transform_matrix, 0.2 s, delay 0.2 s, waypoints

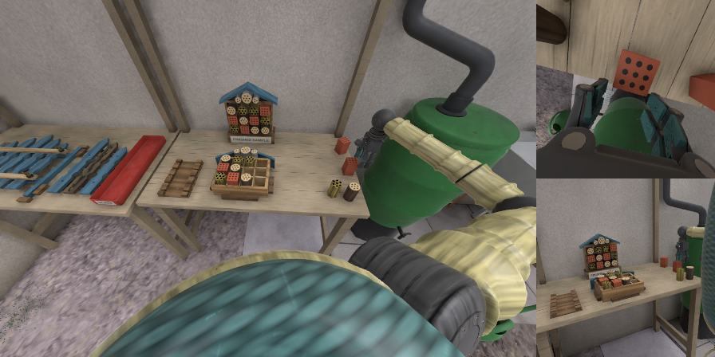R 505 -768 96, 0 0 -100, 85 -52 0, 66. Head -26 49. Camera 120 -55 738, 58 -28 -76, -44 -90 -1
matrix: 0.522 0.853 -0.001 0.505 0.853 -0.522 -0.005 -0.768 -0.004 0.002 -1.000 0.096; gripper: 0.066
head: -0.455 0.863

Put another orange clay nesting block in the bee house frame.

matrix: 0.529 0.849 0.001 0.506 0.849 -0.529 -0.001 -0.767 0.000 0.002 -1.000 0.088
head: -0.453 0.863
